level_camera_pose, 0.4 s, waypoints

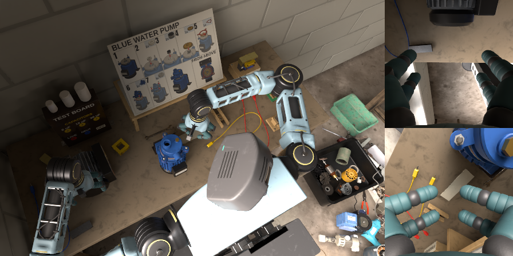R 53 1021 494, -1 100 0, -93 -1 36, 24, tips 19 -20 109, 19 20 109, -19 20 109, -19 -20 109. L -313 986 255, 0 100 0, 88 0 48, 86, tips 19 51 131, 19 -51 131, -19 -51 131, -19 51 132. Base. Camera 2009, 3 89 45, 100 -4 0
R513755373499600500407499536024t500500500i500500500m500500500r500500500 L422747314500600500588500548086t500500500i500500500m500500500r500500500 B500500500

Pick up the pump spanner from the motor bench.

R517757385500600500410500456024i500499500m500500501 L422747314500600500588500548087t501499500m500499500r500501500
